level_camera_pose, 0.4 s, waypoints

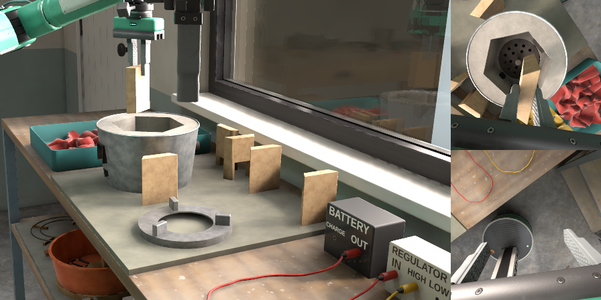R -37 108 639, 0 100 0, 7 0 -100, 110. L -197 226 1446, 1 100 0, -92 1 39, 20. Base. Camera 507, 1 28 96, 100 -3 0
R491527410500600500507500400110 L451556612501600500408501539020 B500500500

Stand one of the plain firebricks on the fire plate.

L443561618500600500415500552000
